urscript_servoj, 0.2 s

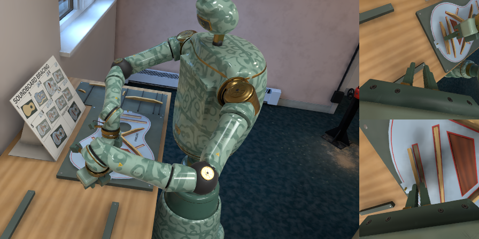R joints 73 7 -92 81 -137 88 85, 444 50 50, 4 14 -99, -57 -81 -14, 7. L joints 62 44 -47 80 126 -115 1, 524 263 168, -4 -43 -90, -90 -38 23, 22. Torso joints 386. Base. Camera 647 1027 940, -37 -75 -55, -93 34 15
servoj([1.2766, 0.1173, -1.6019, 1.4214, -2.3956, 1.5421, 1.4920]) # right
rq_move(239) # right
servoj([1.0739, 0.7651, -0.8129, 1.3908, 2.1911, -2.0125, 0.0242]) # left
rq_move(204) # left
set_torso([0.386])
set_base([0.000, 0.000, 0.0000])

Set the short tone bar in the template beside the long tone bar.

servoj([1.2684, 0.1334, -1.6058, 1.4399, -2.4022, 1.5358, 1.4990]) # right
rq_move(255) # right
servoj([1.0739, 0.7651, -0.8130, 1.3919, 2.1906, -2.0121, 0.0250]) # left
set_base([0.000, 0.000, 0.0003])
